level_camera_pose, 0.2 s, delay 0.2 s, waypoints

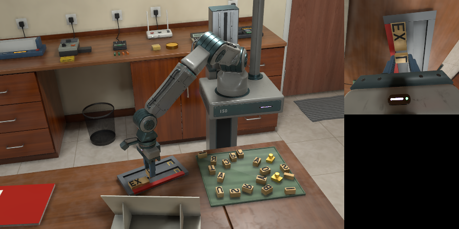R -130 869 1121, 0 100 0, -48 0 88, 35. Base. Camera 928, -3 49 87, 100 5 0
R468717530500600500452500588035 B500500500

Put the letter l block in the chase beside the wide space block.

R468723530500600500453500588025 B499500500
